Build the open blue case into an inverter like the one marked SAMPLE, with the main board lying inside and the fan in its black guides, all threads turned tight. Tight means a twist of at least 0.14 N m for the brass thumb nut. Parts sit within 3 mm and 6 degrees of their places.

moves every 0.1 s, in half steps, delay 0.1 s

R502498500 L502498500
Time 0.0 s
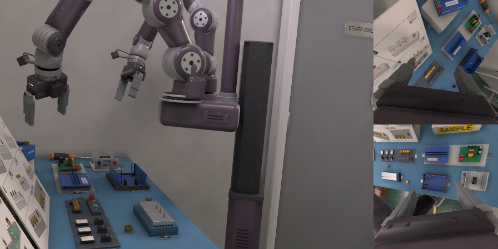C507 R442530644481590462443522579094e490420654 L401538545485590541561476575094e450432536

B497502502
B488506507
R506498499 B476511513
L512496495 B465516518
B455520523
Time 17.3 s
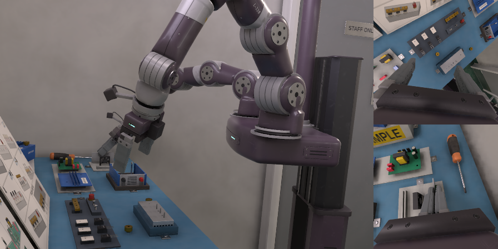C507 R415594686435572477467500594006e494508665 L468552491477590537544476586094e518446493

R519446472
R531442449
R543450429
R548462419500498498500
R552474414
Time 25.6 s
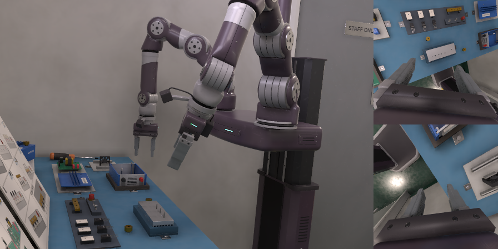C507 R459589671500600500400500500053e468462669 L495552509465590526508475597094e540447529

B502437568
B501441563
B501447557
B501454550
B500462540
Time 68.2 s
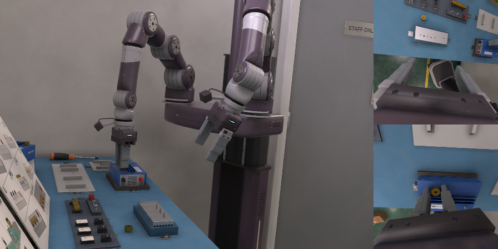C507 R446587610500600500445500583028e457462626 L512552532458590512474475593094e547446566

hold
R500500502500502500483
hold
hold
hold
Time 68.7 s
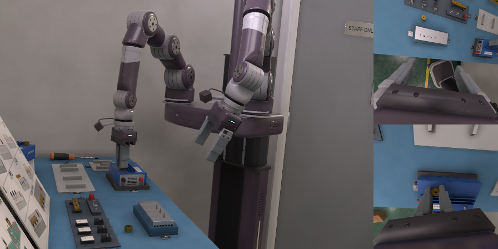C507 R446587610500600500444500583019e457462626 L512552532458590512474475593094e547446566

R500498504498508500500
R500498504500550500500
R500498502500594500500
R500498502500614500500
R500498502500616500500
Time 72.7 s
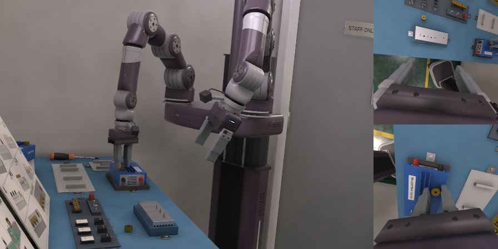C507 R447588610500600500434500425028e458462627 L512552532458590512474475593094e547446566

R500500502500382500500
R500498504500382500500
R500498504500384500500
R500498502500384500500
R500498502500382500500
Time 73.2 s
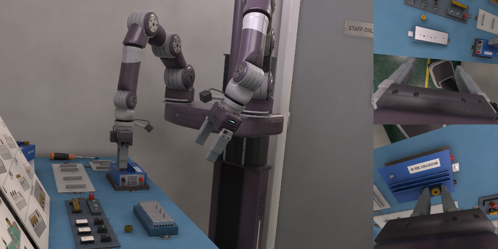C507 R446588611500600500539500408028e458463627 L512552532458590512474475593094e547446566

R500498502500382500500
R500500502500384500500
R500500502498384500500
R500498502498382500500
R500498504500382500500
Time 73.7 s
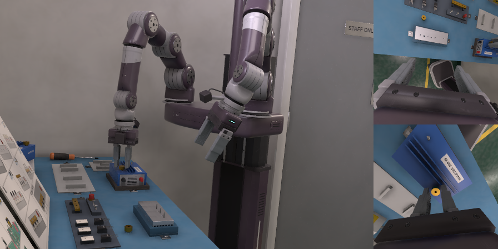C507 R446588610500600499600500495028e458463627 L512552532458590512474475593094e547446566

R500498504500382500500
R500498502500384500500
R500498502500382500500
R500500502498382500500
R500500502498382500500e495498494 Le500500502
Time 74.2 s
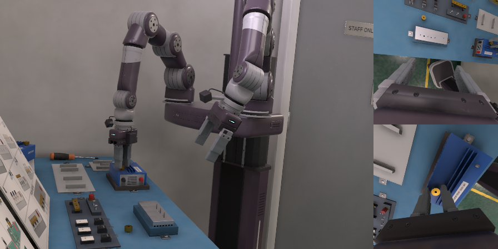C507 R447588610501600500547500588028e458463627 L512552532458590512474475593094e547446566

R500498502498384502500
R500498504498384502500
R500498504500392500500
R500498502500432500500
hold
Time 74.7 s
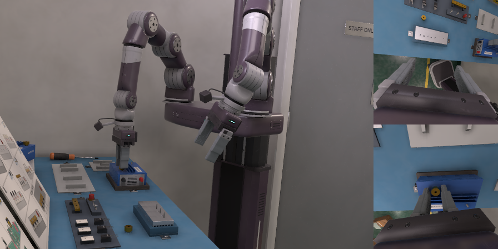C507 R447588611500600500448500585028e458462627 L512552532458590512474475593094e547446566

hold
R500500502500500500500
hold
hold
R500496504
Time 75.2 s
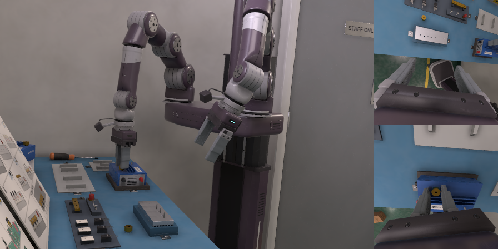C507 R446588610500600500444500583028e458463627 L512552532458590512474475593094e547446567

hold
hold
R500498502500500500483
hold
hold
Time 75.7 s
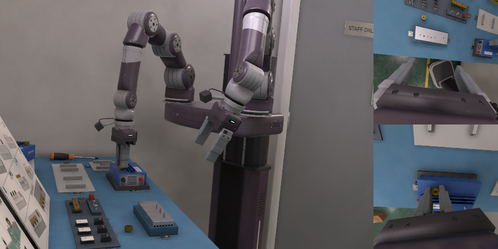C507 R447587611500600500444500583019e458462627 L512552532458590512474475593094e547446567

hold
R500498502500508500500
R500498502500550500500
R500500502500594500500
R500500502500614500500
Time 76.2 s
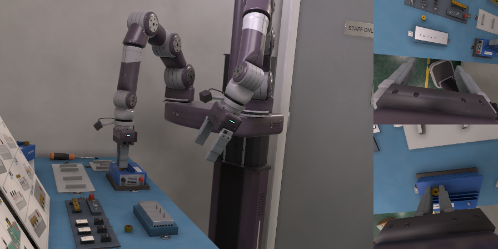C507 R446587611500600500468500595019e458462627 L512552532458590512474475593094e547446567

R500500502500616500500
R500500502500618500500
R500500502500618500500
R500500502500618500500
R500500502500616500500
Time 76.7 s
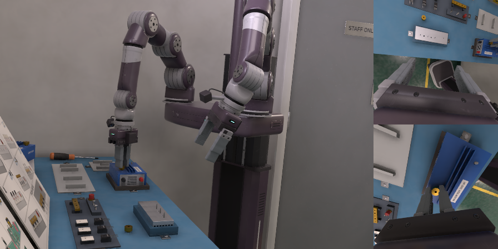C507 R446587611500600500571500570019e458462627 L512552532458590512474475593094e547446566

R500500502500616500500
R500500502500618500500
R500500502500618500500
R500500502500618498500
R500500502500618498500
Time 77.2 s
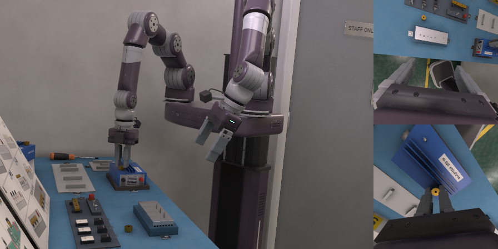C507 R446587611500600500594500467019e458462627 L512552532458590512474475593094e547446566

R500500502500618500500
R500500502500616500500
R500500502500616500500
R500500502500618500500
R500500502500618500500
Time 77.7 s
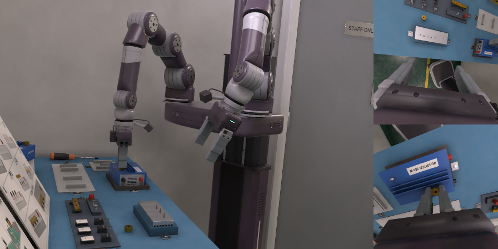C507 R446588611500600500511500401019e458463627 L512552532458590512474475593094e547446566

R500500502500618500500
R500500502500618500500
R500500502500616500500
R500500502500618500500
R500500502500618500500
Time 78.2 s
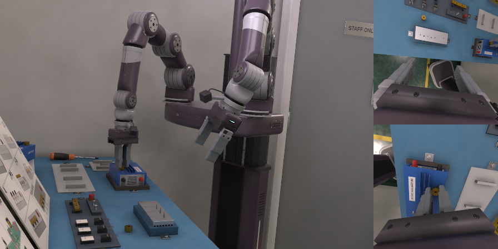C507 R446588611500600500415500447019e458463627 L512552532458590512474475593094e547446566

R500500502500608500500
R500500502500566500500
R500500502500524500500
hold
hold
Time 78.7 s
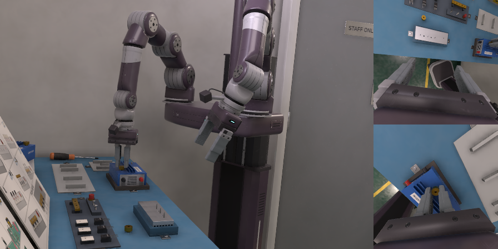C507 R446588611500600500400500508019e458463627 L512552532458590512474475593094e547446566

R500500502500500500510
R500500502500500500509
hold
hold
R500498504500490500500
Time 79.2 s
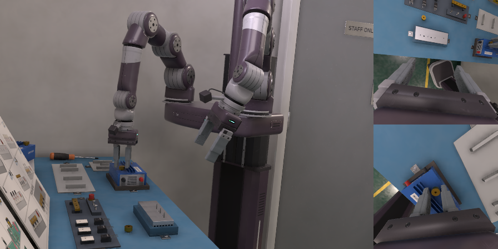C507 R446588610500600500400500508028e458463627 L512552532458590512474475593094e547446566

R500498504498450500500
R500498502498406500500
R500498502500386500500
R500498502500382500500
R500498502498384500500
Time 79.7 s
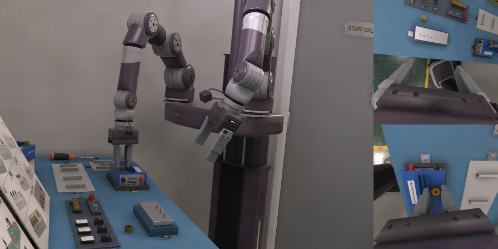C507 R446588611500600500419500441028e458463627 L512552532458590512474475593094e547446567

R500498502498384500500e495498494 Le500500502
R500498502500382500500
R500500502500382500500
R500500502500382500500
R500498502500382500500
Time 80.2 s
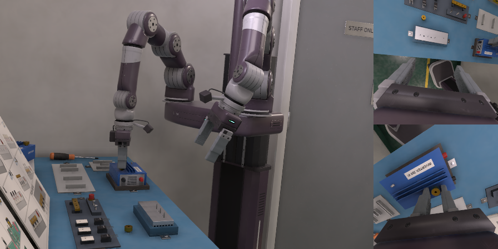C507 R447588611500600500518500402028e457462627 L512552532458590512474475593094e547446567

R500498502498382500500
R500498504498384500500
R500500504500384500500
R500500502500384502500
R500498502500382502500
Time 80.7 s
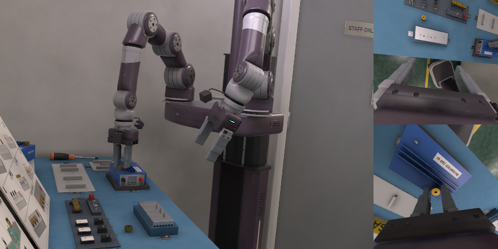C507 R446588611500600500596500473028e457463627 L512552532458590512474475593094e547446567

R500498502500382500500
R500498502500384500500
R500498504500384500500
R500498502498382500500
R500500502498382500500
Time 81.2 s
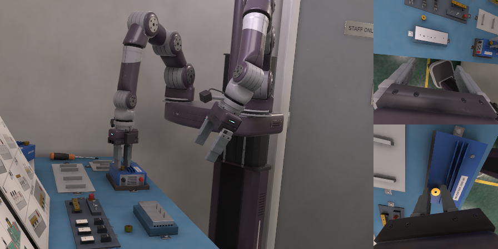C507 R447588611500600500566500575028e458463627 L512552532458590512474475593094e547446567

R500500504500382500500
R500498504500382500500
R500498502498384500500
R500498502498392500500
R500498502500434500500
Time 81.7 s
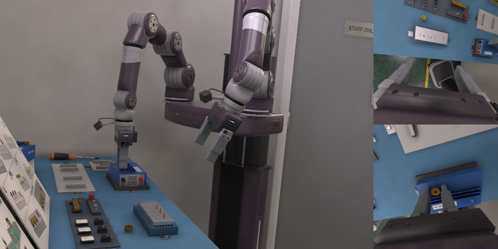C507 R447588611500600500462500592028e458463628 L512552532458590512474475593094e547446567

R500498502500478500500
hold
hold
R500500502500500500483
hold
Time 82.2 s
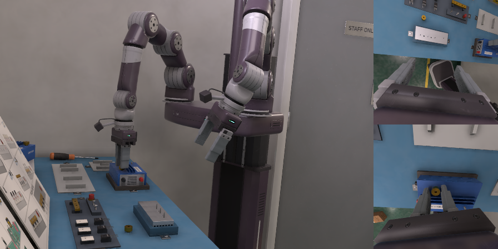C507 R446588611500600500445500583028e458463628 L512552532458590512474475593094e547446567

hold
hold
R500498502498508500500
R500498502500550500500
R500498502500594500500
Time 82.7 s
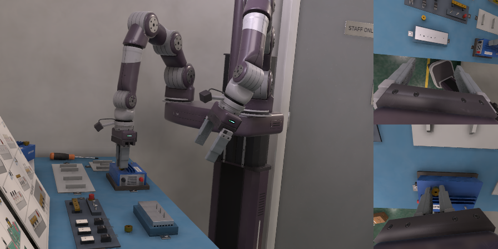C507 R446588611500600500451501587019e458463628 L512552532458590512474475593094e547446567

R500498502500614500500
R500498502500618500500
R500498502500616500500
R500498502500616500500
R500498502500618500500
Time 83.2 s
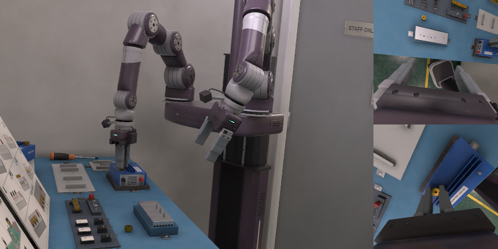C507 R446588611500600499554500584019e458463628 L512552532458590512474475593094e547446567

R500498502500616500500
R500498502500618498500
R500498502500618498500
R500498502502616500500
R500500502502618500500
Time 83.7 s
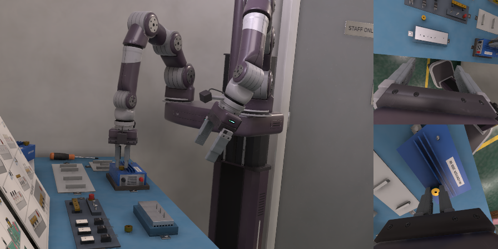C507 R446588611500600500599500489019e458463628 L512552532458590512474475593094e547446567

R500500502500618500500
R500500502498618500500
R500500502498618500500
R500500502500616500500
R500500502500618500500
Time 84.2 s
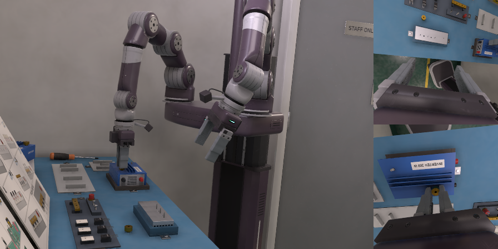C507 R446588611500600500533500406019e458463627 L512552532458590512474475593094e547446567

R500500502500618500500
R500500502500618500500
R500500502500618500500
R500500502498616500500
R500500502498616500500
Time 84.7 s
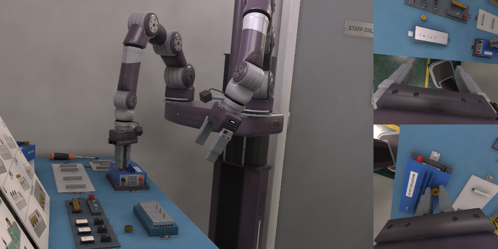C507 R446588611500600500429500429019e458463627 L512552532458590512474475593094e547446567

R500500502500618500500
R500500502500610500500
R500500502500568500500
hold
hold
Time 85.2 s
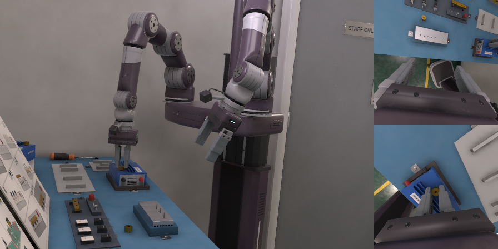C507 R446588611500600500400500507019e458463627 L512552532458590512474475593094e547446567

R500500502500500500500
hold
hold
R500500502500500500510
R500500502500500500509
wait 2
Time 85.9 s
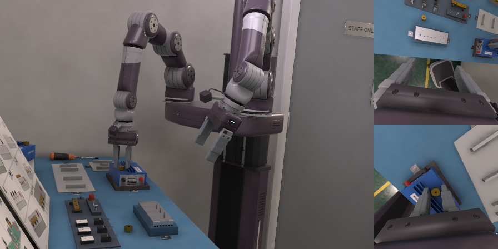C507 R446588611500600500400500508028e458463627 L512552532458590512474475593094e547446567

R500498504498492500500
R500498504498450500500
R500498502500406500500
R500498502500386500500
R500498502500382500500
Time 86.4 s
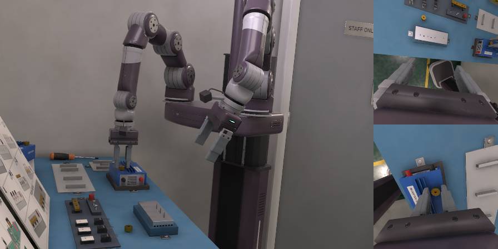C507 R446588611500600500408500460028e458463628 L512552532458590512474475593094e547446567

R500498502500384500500
R500498502500384500500
R500498502498382500500
R500498502498382500500
R500498504500382500500
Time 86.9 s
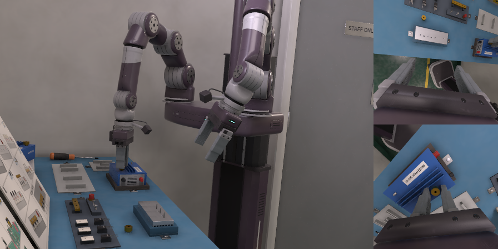C507 R446588610500600499496499400028e458463628 L512552532458590512474475593094e547446567

R500498504500382500500
R500500502500384500500e495500494 Le500500502
R500500502500384500500
R500498502500382500500
R500498502500382500500
